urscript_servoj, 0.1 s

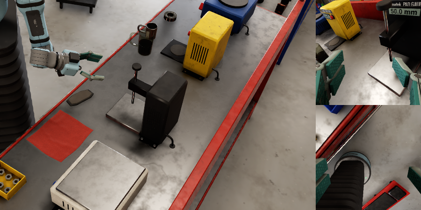R joints 68 0 46 0 -114 0, 552 -212 227, 0 0 -100, 0 -100 0, 120. L joints 6 6 127 -71 -112 35, 274 444 240, -8 92 -38, 97 -3 -26, 80. Torso joints 504. Camera 1367 249 1259, -63 27 -73, 26 96 13
servoj([1.1836, -0.0006, 0.8011, -0.0008, -1.9856, 0.0008]) # right
rq_move(0) # right
servoj([0.1080, 0.1122, 2.2204, -1.2342, -1.9584, 0.6060]) # left
rq_move(85) # left
set_torso([0.504])

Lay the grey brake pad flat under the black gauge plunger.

servoj([1.1823, -0.0002, 0.8038, 0.0001, -1.9863, 0.0007]) # right
servoj([0.0496, 0.0198, 2.1993, -1.2256, -1.9719, 0.6915]) # left
